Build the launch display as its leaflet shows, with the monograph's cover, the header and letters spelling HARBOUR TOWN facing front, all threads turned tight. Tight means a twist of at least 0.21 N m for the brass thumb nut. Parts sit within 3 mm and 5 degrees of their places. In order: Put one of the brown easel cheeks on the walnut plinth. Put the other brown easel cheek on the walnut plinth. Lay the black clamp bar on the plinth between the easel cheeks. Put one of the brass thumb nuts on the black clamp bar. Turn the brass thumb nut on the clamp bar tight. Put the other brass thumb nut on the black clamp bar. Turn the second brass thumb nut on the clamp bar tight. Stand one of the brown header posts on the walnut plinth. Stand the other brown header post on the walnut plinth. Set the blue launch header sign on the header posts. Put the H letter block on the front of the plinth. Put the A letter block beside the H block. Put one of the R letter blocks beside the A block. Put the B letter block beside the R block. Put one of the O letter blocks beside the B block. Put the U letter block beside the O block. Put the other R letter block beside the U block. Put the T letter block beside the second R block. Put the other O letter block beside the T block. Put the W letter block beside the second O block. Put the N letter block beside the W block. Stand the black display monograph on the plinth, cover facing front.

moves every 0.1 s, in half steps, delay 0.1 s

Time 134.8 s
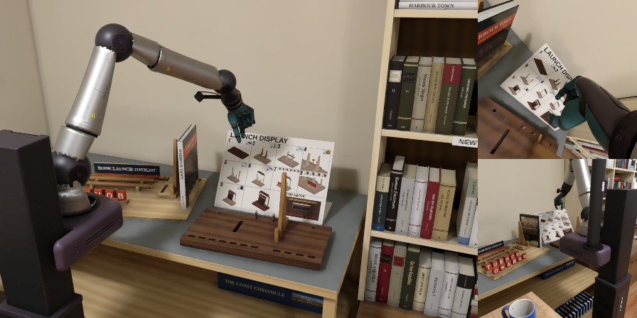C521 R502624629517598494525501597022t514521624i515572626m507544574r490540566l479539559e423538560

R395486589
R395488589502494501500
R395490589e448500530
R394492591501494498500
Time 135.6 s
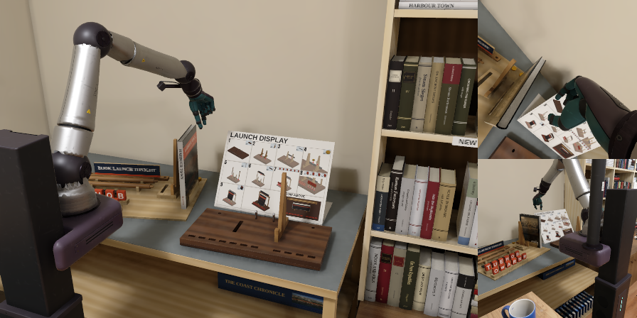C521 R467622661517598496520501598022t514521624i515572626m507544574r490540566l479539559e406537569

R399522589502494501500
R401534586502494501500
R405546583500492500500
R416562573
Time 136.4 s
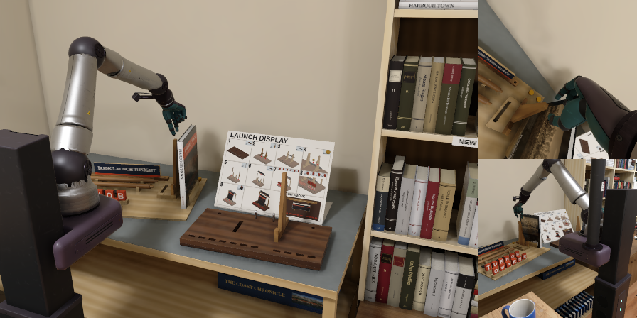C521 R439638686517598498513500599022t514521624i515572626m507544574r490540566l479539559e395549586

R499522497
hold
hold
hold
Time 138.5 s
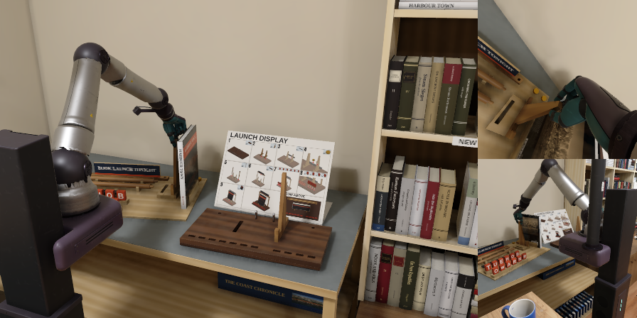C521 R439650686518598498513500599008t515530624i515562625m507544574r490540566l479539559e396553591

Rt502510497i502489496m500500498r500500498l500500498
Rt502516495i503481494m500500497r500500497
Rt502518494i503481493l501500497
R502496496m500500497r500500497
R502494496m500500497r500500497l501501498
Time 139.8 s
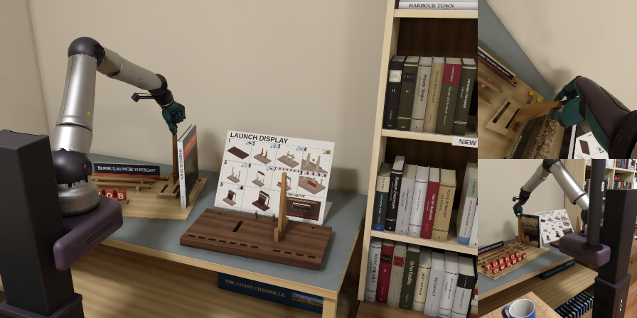C521 R439634686518598498513500599006t515531624i516560625m507544565r491541557l479540552e395549586

R504368482
R502364477r499501499l500501499
R504364469499502502500e489468457
R507366461
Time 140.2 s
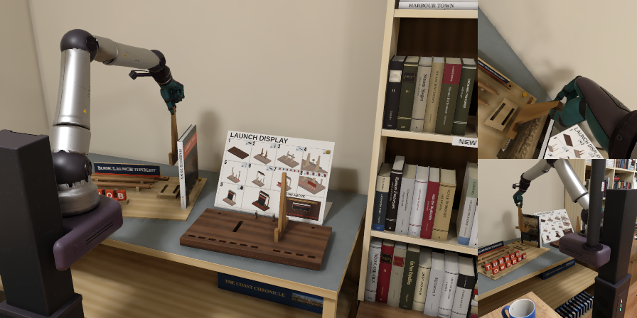C521 R439613683518598498514500599007t515531624i516560625m507545562r490542556l478541551e393543579

R512370452499504502500r500502499
R514374443500504500500
R519384432500504500500
R528396423500504500500
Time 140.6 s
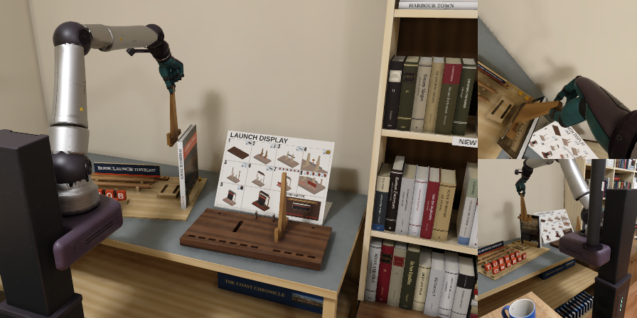C521 R441591675517598498516500599007t515531624i516560625m507545562r490543556l478542551e392537571

R540416417500506500500
R552436414498506499500
R565462411498506499500
R576484412500508500500
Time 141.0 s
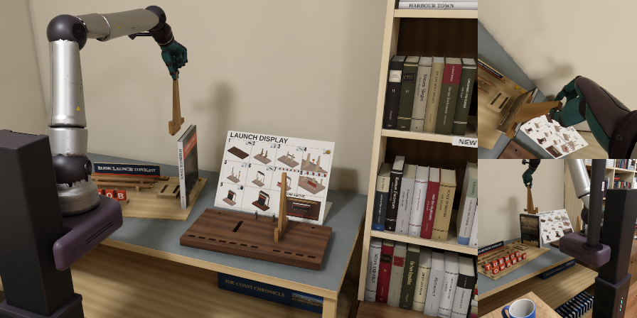C521 R448578662518598497519499598007t515531624i516560625m507545562r490543556l478542551e393532560

R584508412499508502500
R592526415499508502500
R594544419500506500500
R594558423500506500500
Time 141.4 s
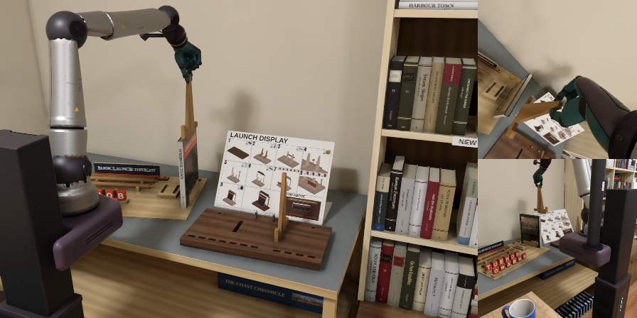C521 R462579648517598496523500597007t515531624i516560625m507545562r490543556l478542551e396530553

R592570424500506500500
R590576423500506500500e520504505
R586582423500506500500
R581586424501506498500
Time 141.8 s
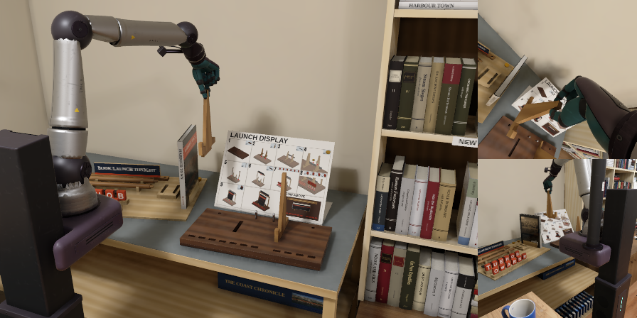C521 R478591636517599496526500597007t515531624i516560625m507545562r490543556l478542551e399529552

R575590423500506500500
R571594421
R564596422500504500500
R561600425498504499500
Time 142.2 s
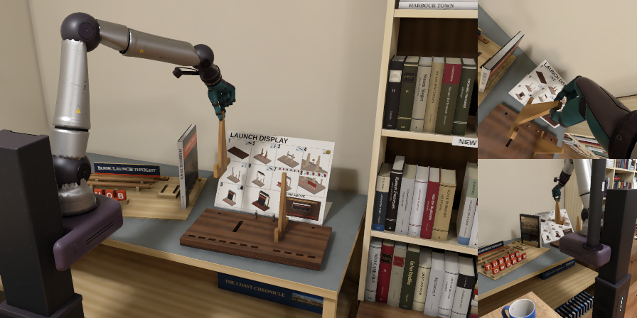C521 R490607623516599495529500596007t515531624i516560625m507545562r490543556l478542551e404531553

R553602430
R546602436500504500500
R538600445501504498500
R531592455
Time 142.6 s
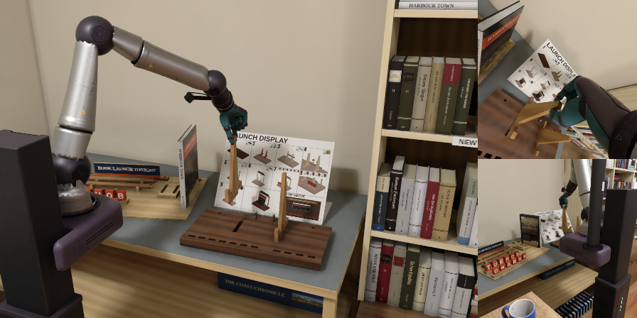C521 R500624612516599494531500595007t515531624i516560625m507545562r490543556l478542551e413533555

R523580467e546520515
R517568475500502500500
R510552483
R505536489
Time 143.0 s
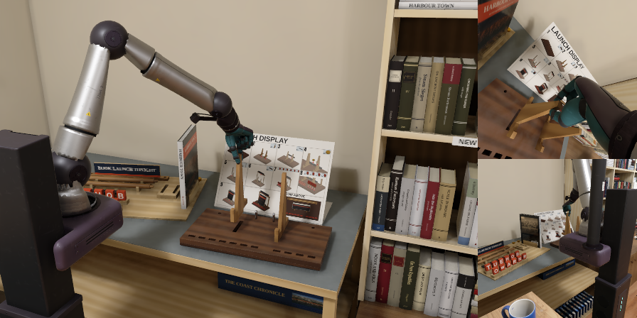C521 R504638607517598494532500595007t515531624i516560625m507545562r490543556l478542551e421536557

R501522494
R499512497
hold
hold
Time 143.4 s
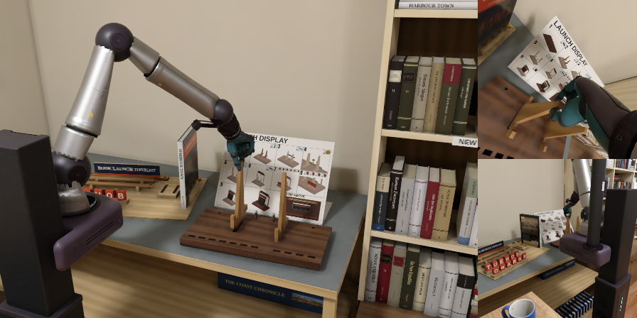C521 R504642606517598494532500595007t515531624i516560625m507545562r490543556l478542551e424537558

hold
hold
hold
hold
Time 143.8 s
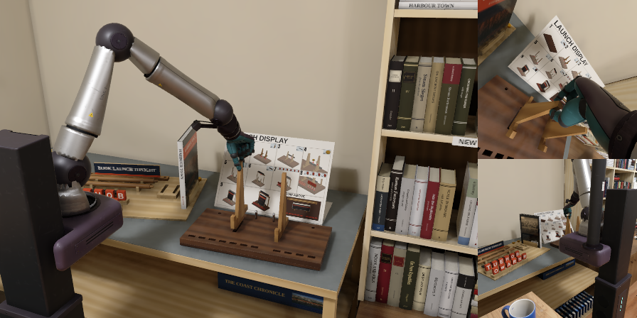C521 R504642606517598494532500595007t515531624i516560625m507545562r490543556l478542551e424537558

R496498498
hold
hold
hold
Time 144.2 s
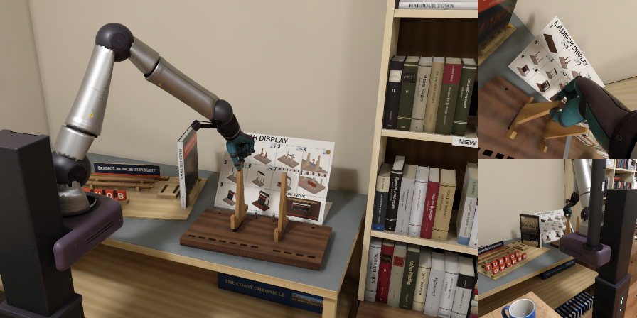C521 R504642606517598494532500595007t515531624i516560625m507545562r490543556l478542551e424537558

R498498499
hold
hold
Rt502518494l501499502
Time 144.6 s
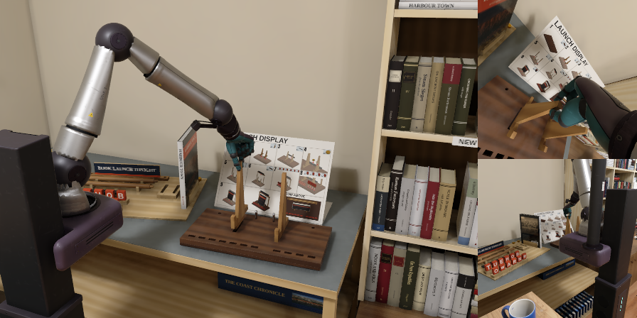C521 R504642606517598494532500595007t515531624i516560625m507545562r490543556l478542551e424537558

hold
hold
Rl501499501
hold
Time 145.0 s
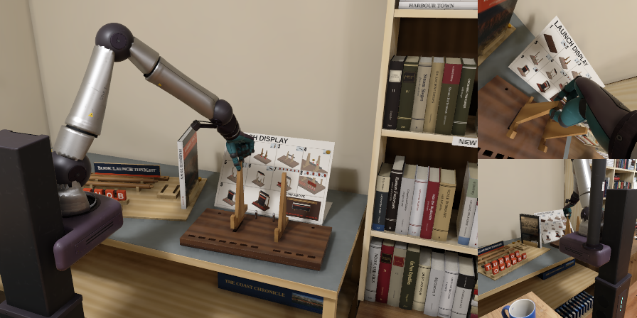C521 R504642606517598494532500595007t515531624i516560625m507545562r490543556l479541552e424537558

Rl501499501
hold
hold
hold
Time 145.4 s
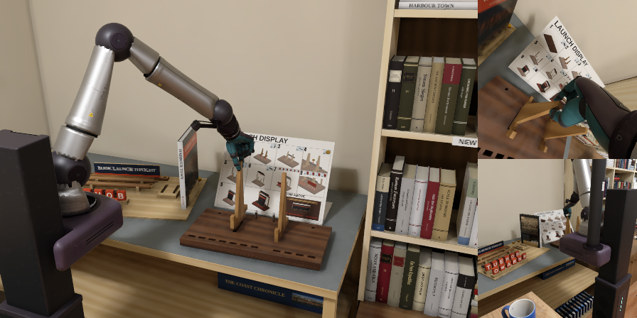C521 R504642606517598494532500595007t515531624i516560625m507545562r490543556l479540553e424537558

hold
R498502499497500501500
R498506499
R498508499
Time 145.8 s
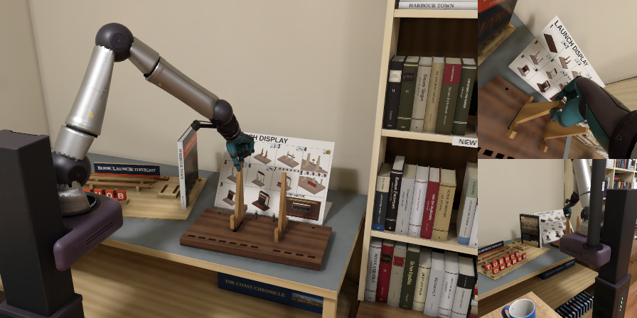C521 R504643606516598494532501595007t515531624i516560625m507545562r490543556l479539553e424537558

R499510497
R499512497
R499512497
R499512497
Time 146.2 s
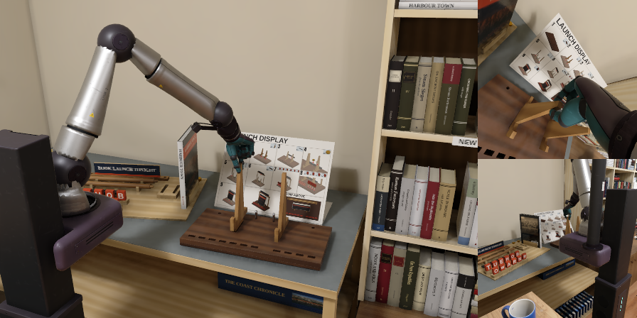C521 R504645606516598493532501595007t515531624i516560625m507545562r490543556l479539553e425538559

R499512497
R499514497
R499514497
R499512497
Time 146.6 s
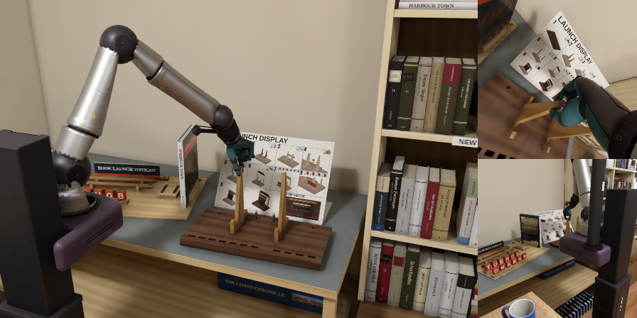C521 R504647606516598493532501595007t515531624i516560625m507545562r490543556l479539553e426539559

R498508499
hold
hold
hold
Rt501509497i501491497l500499501
